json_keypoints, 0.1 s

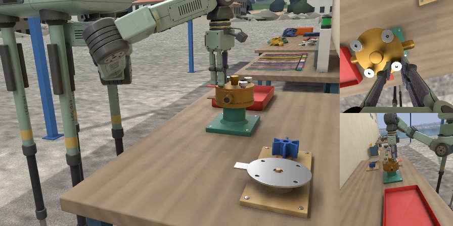R 628 -22 163, 1 0 -100, -27 -96 0, 23. Base. Camera 901 -967 350, -41 86 -29, 91 42 -5
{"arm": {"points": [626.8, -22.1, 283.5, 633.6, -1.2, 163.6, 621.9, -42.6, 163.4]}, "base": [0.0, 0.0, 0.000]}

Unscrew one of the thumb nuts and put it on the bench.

{"arm": {"points": [626.8, -22.3, 284.5, 622.5, -6.4, 164.5, 631.3, -38.5, 164.5]}, "base": [-0.1, -0.2, 0.000]}
